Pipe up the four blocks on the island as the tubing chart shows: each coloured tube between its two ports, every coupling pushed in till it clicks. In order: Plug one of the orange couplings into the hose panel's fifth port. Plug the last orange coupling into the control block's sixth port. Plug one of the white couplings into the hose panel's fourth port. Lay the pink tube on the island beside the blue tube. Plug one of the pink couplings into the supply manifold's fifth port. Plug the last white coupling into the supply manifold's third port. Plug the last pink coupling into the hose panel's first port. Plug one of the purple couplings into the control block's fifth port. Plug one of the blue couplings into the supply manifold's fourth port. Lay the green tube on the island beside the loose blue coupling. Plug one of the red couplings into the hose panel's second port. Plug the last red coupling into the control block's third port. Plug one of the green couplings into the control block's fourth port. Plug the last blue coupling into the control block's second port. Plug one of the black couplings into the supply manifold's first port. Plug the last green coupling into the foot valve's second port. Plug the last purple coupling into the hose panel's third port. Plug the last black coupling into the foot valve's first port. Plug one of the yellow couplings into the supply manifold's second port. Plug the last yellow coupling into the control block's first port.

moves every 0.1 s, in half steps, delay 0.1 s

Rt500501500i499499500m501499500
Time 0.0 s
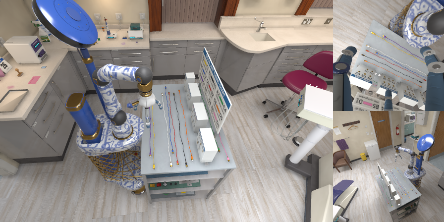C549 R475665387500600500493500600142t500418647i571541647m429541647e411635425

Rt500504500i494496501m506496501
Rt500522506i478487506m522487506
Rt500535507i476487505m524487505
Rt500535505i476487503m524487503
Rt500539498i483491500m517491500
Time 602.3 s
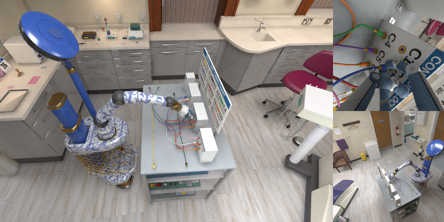C549 R550737443573568508568427507020t500529602i511494642m490492640e425680430

Rt500500499
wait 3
R512500501
R514498502
R516498501
R516500501
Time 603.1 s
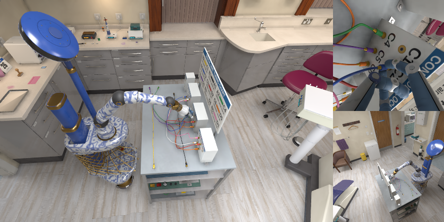C549 R551737443573568508568427507022t500529601i512492641m490491640e426681430

R514500502
hold
hold
R514500502
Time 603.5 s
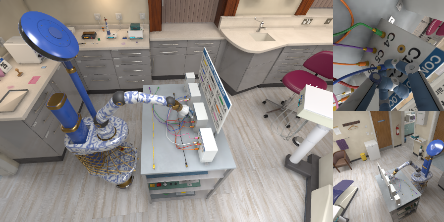C549 R551737443573568508568427507022t500529601i512492641m490490639e426681430

R517500503
R517500503
hold
R514500502
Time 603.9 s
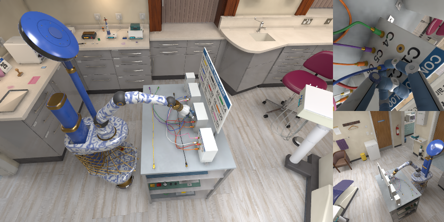C549 R552737443573568508568427507022t500529601i512492641m490490639e427681431

hold
hold
R501502502
R489502501
R478502500
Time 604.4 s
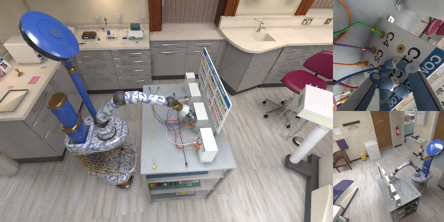C549 R551737443573568508568427507021t500528601i511494642m490492640e426681430

R473500500
R479498499
hold
hold
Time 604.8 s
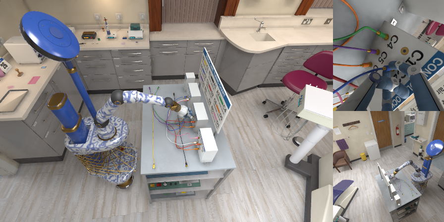C549 R548738443573568508567426507018t500529601i511502645m489501644e423679430

hold
Rt500500502i510506499m491506499
hold
Rt500500501i510505499m490505499
Rt500500499i506503501m493505501
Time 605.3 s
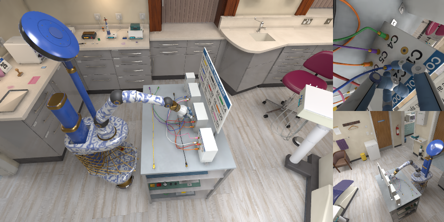C549 R547737443573568508567426507027t500529603i517507644m484505643e422678430

Ri499501502m500502503
Ri496500502m504502503
Ri495500502
Ri496500501m504500501
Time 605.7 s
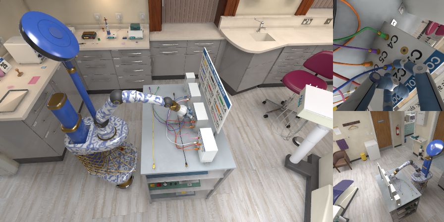C549 R547737443573568508567426507030t500529602i518509646m482509646e422678430

Rt500500501
hold
hold
R485478496
R470460488500502500500
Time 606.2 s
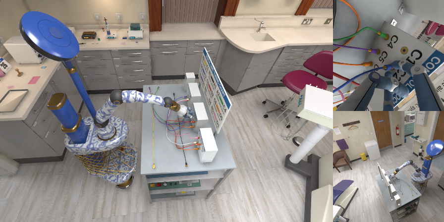C549 R547737443573568508567426507027t500529603i515509646m485508646e422678430

R453458463500506500500
R449466438501512502500
R448474421501522502500
R452480417499532503500
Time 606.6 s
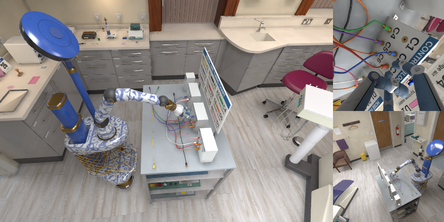C549 R539729435574567504567426504027t500529603i515509646m485508646e413673429

R462488409499536503500
R471492405499538503500
R478498401499538503500
R485502402499538503500
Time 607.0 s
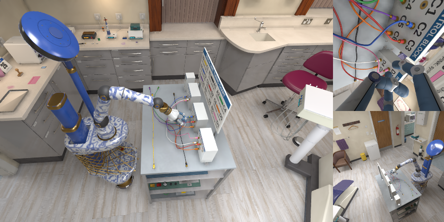C549 R530727416572568487567427487026t500529603i515509646m485508646e406669431

R491506400501538502500
R493506401501538502500e524512490
R493508401498538501500e530516488
R495514400498538501500e538520490
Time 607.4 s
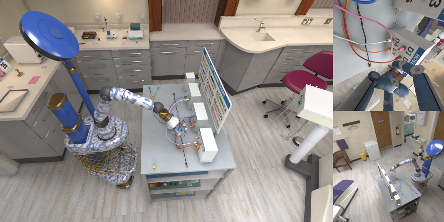C549 R528728394565570469562428469026t500529603i515509646m485508646e409671430

R500526404501538502500
R504538409501538502500
R509556422498536501500
R512570438498534501500
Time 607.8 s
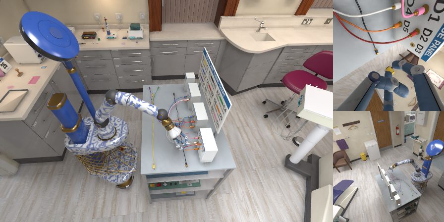C549 R527733373553571453552429452026t500529603i515509646m485508646e418676427

R516580452498528501500
R517582463498520501500
R516572479499510498500
R514558493
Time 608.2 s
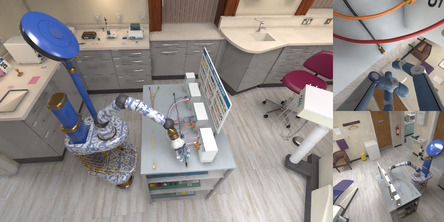C549 R530751361540571443541430442026t500529603i515509646m485508646e433688427

R508532498
hold
hold
hold
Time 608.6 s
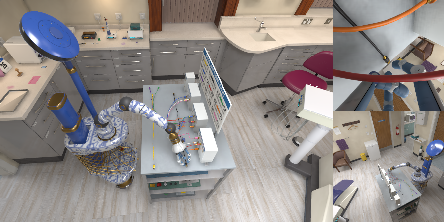C549 R532757360541571442540429442026t500529603i515509646m485508646e435689427

Ri501501500m499501500
R500500500
hold
hold
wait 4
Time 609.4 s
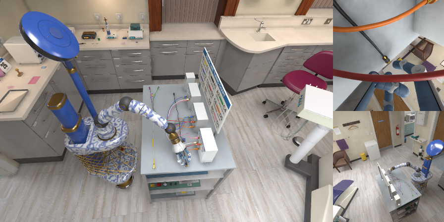C549 R532757360541571442541429442028t500529603i516510646m484509646e435689427

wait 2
R505516502500502500500
R511534504500504500500
R510538502
R503530501
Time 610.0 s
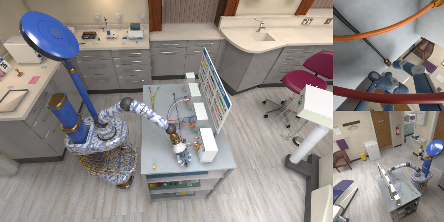C549 R533760360540571442540429441028t500529603i516510646m484509646e437692427

R500516500
R500506500
Ri502498501m499499501
Ri503497501m499498501
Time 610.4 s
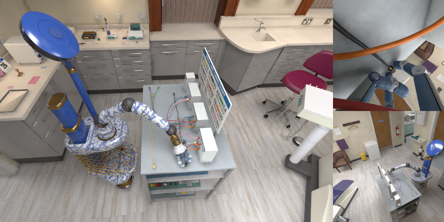C549 R533764360540571441539429441029t500529603i516511646m484510646e439693428

Ri494492501m508493501
Ri487488496m513490497
Ri486487494m514489494
Ri487487492m512489493
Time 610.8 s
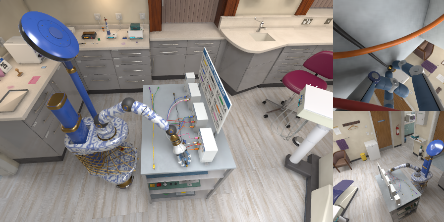C549 R533763361540570441539429442025t500529603i514509648m487509648e438693428

Ri490489494m510490494
R498512501i491490494
R498512501m509492495
hold
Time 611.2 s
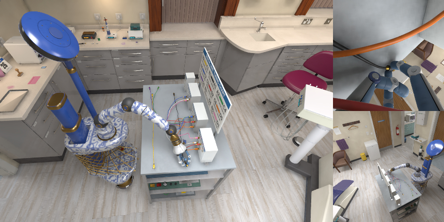C549 R534763360541570441539428442021t500529603i512506648m488506648e438693428

hold
hold
hold
R489494501
R478476500
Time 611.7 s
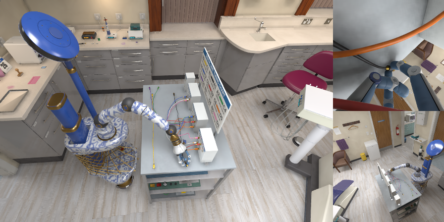C549 R534763360541570441539428442021t500529603i512506647m488506648e438693428

R454474498i491494495m509495496
R432482498501502502500i491500497m509500497
R426490499501512502500
R429492501500522500500i491501497m509500496
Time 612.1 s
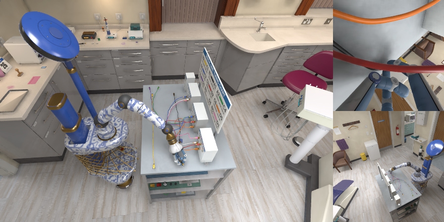C549 R525759360540571441539429441019t500529603i511499646m488501647e432686430

R433496504500528500500
R433498509501532502500
R432498511501536502500e486488527
R434498515498538501500
